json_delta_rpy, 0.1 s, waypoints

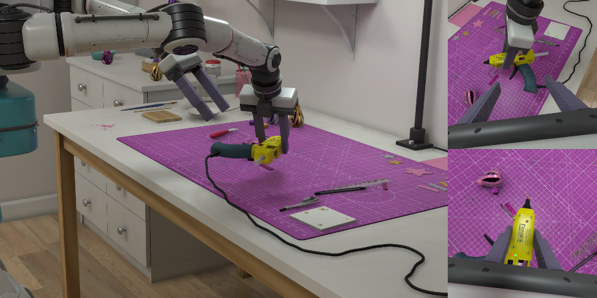R 699 -142 832, 33 27 -90, 63 -77 0, 45. L 574 -73 921, 41 -50 -76, -78 -63 0, 98. Camera -322 -1575 1310, 50 82 -27, 85 -52 1

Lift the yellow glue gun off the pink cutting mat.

{"right": {"position": {"x": 0.3, "y": 0.0, "z": 16.7}, "rotation": {"roll": -0.5, "pitch": 0.1, "yaw": -0.2}, "grip": 0.20}, "left": {"position": {"x": 0.6, "y": -0.1, "z": -0.7}, "rotation": {"roll": 0.5, "pitch": -0.1, "yaw": -0.5}}}
